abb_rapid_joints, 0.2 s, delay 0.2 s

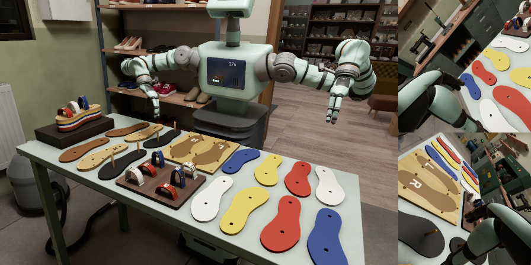R joints 33 76 -22 135 101 -70 11, 391 -197 136, 13 -1 -99, 41 91 4, 81, tips 13 -10 103, 18 89 104, 3 90 105. L joints -22 72 58 129 116 -104 52, 328 454 237, 0 0 -100, -100 0 0, 81, tips 13 10 103, 18 -89 104, 3 -89 105. Torso joints 229. Base. Camera 1151 446 473, -81 -44 -40, -49 87 3
T_ROB_R: MoveAbsJ [32.9,75.9,-21.6,134.9,100.7,-70.2,10.7], vmax, fine, tool0;
T_ROB_R: g_MoveTo 80.6;
T_ROB_R: Set_thumb [12.7,-10.4,103.3];
T_ROB_R: Set_index [17.8,89.0,104.3];
T_ROB_R: Set_middle [3.4,89.7,105.3];
T_ROB_L: MoveAbsJ [-21.7,71.7,58.3,128.9,116.4,-103.9,51.6], vmax, fine, tool0;
T_ROB_L: g_MoveTo 80.6;
T_ROB_L: Set_thumb [12.7,10.3,103.3];
T_ROB_L: Set_index [17.8,-89.0,104.3];
T_ROB_L: Set_middle [3.4,-89.5,105.3];
Set_torso [228.8];
Set_base [0.0,0.0,0.0];

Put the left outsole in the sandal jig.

T_ROB_R: MoveAbsJ [32.1,76.7,-20.4,135.5,104.5,-72.9,12.9], vmax, fine, tool0;
T_ROB_R: Set_thumb [12.6,-10.3,103.3];
T_ROB_R: Set_middle [3.4,89.6,105.3];
T_ROB_L: MoveAbsJ [-21.8,71.8,58.8,128.9,116.8,-104.1,51.7], vmax, fine, tool0;
Set_torso [226.9];
